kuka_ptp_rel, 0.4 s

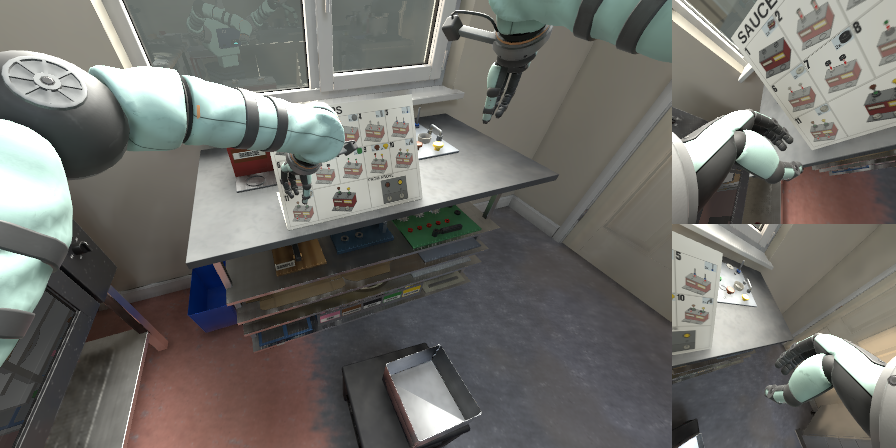R joints 125 46 -93 54 116 -106 103, 689 -210 322, 0 0 -100, 79 -61 0, 26, tips 13 20 105, 20 59 106, 5 58 105. L joints 126 35 -120 71 119 -88 133, 659 149 146, 0 0 -100, -64 -77 0, 26, tips 12 -20 104, 20 -58 105, 5 -58 105. Torso joints 183. Base. Head 6 30. Camera 194 11 487, 74 9 -67, 10 -99 -2

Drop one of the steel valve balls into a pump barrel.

R: PTP_REL {A1 0.06, A2 -0.28, A3 -0.03, A4 -0.22, A5 0.04, A6 -0.11, A7 0.07}
R: GRIP(26.1)
L: PTP_REL {A1 -0.05, A2 0.21, A3 0.00, A4 0.13, A5 -0.12, A6 0.15, A7 -0.08}
L: GRIP(25.8)
SET_base({forward -6.8, left -117.0, turn_left -5.47})
